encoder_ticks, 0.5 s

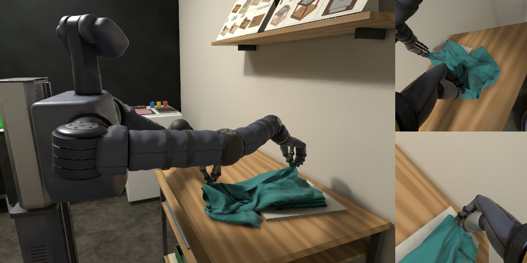R joints 84 -6 -83 40 52 -49 34, 756 86 918, 20 0 -98, 92 35 19, 0, tips 15 42 124, 22 49 125, 5 50 126, -13 47 122, -28 49 109. L joints 50 36 -62 136 33 -94 55, 418 65 883, 5 0 -100, -92 40 -4, 0, tips 12 -43 125, 21 -51 126, 4 -48 124, -12 -47 122, -28 -49 109. Torso joints 628. Base. Camera 204 -758 1300, 19 95 -26, 98 -20 -1
2999,1982,1105,2502,2643,1488,2430,0,15,42,124,22,49,125,5,50,126,-13,47,122,-28,49,109,2617,2462,1348,3599,2426,983,2673,0,12,-43,125,21,-51,126,4,-48,124,-12,-47,122,-28,-49,109,628,0,0,2048

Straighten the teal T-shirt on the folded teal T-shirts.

3003,1988,1106,2513,2639,1486,2432,0,21,81,101,18,27,113,5,37,118,-13,47,121,-27,50,109,2626,2457,1353,3607,2435,971,2673,0,20,-83,101,19,-27,114,5,-41,120,-12,-47,122,-28,-49,109,628,0,0,2048
